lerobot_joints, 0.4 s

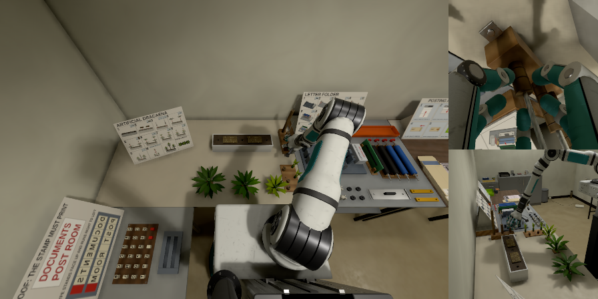R joints 28 70 86 98 13 -124, 666 -257 95, 48 0 -87, 87 0 48, 42, tips 0 -29 147, 28 -9 146, 17 23 146, -17 24 146, -27 -9 146. Torso joints 866. Base. Head 0 57. Camera 14 185 1049, 54 0 -84, 0 -100 0
{"j1.pos": 28.0, "j2.pos": 69.7, "j3.pos": 86.0, "j4.pos": 98.4, "j5.pos": 13.3, "j6.pos": -123.7, "grip.pos": 26, "thumb_x.pos": 0.0, "thumb_y.pos": -29.0, "thumb_z.pos": 146.6, "index_x.pos": 27.7, "index_y.pos": -8.7, "index_z.pos": 146.4, "middle_x.pos": 16.8, "middle_y.pos": 23.4, "middle_z.pos": 146.4, "ring_x.pos": -16.6, "ring_y.pos": 23.7, "ring_z.pos": 146.1, "little_x.pos": -27.3, "little_y.pos": -9.2, "little_z.pos": 146.3, "t1.pos": 865.9, "forward.pos": 0.0, "left.pos": 0.0, "turn_left.pos": 0.0, "pan.pos": 0.0, "tilt.pos": 57.3}

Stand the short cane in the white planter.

{"j1.pos": 27.8, "j2.pos": 73.1, "j3.pos": 82.7, "j4.pos": 99.9, "j5.pos": 13.2, "j6.pos": -124.9, "grip.pos": 26, "thumb_x.pos": 0.0, "thumb_y.pos": -29.2, "thumb_z.pos": 146.7, "index_x.pos": 28.0, "index_y.pos": -8.8, "index_z.pos": 146.5, "middle_x.pos": 17.4, "middle_y.pos": 23.0, "middle_z.pos": 146.5, "ring_x.pos": -16.6, "ring_y.pos": 23.8, "ring_z.pos": 146.1, "little_x.pos": -27.7, "little_y.pos": -9.4, "little_z.pos": 146.4, "t1.pos": 866.0, "forward.pos": -0.1, "left.pos": 0.0, "turn_left.pos": 0.0, "pan.pos": 0.0, "tilt.pos": 57.3}
